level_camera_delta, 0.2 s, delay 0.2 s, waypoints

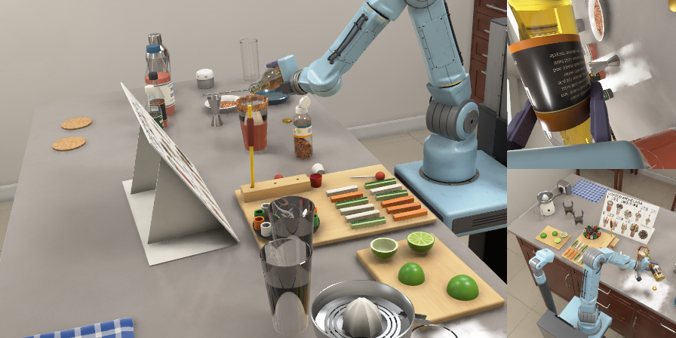R 25 579 1745, -63 32 71, 25 95 -20, 60. Base. Camera 714, -3 43 90, 100 8 0

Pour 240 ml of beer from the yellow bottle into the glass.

R500499500500500500485 B500499500
